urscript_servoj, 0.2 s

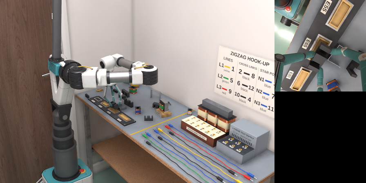R joints 99 38 -92 134 -95 91 -86, 344 -82 862, 12 -4 -99, 99 3 12, 42, tips 0 -20 200, 27 16 200, -27 16 199. Torso joints 269. Base. Camera -622 -1761 1837, 51 75 -42, 82 -57 0
servoj([1.7274, 0.6716, -1.6115, 2.3359, -1.6657, 1.5931, -1.5028])
rq_move(194)
set_thumb([0.000, -0.020, 0.200])
set_index([0.027, 0.016, 0.200])
set_middle([-0.027, 0.016, 0.199])
set_torso([0.269])
set_base([0.000, 0.000, 0.0000])

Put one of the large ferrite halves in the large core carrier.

servoj([1.7197, 0.6733, -1.6166, 2.3382, -1.6769, 1.5877, -1.5105])
rq_move(215)
set_thumb([0.000, -0.010, 0.198])
set_index([0.025, 0.009, 0.199])
set_middle([-0.026, 0.010, 0.198])
set_base([0.000, 0.000, 0.0001])
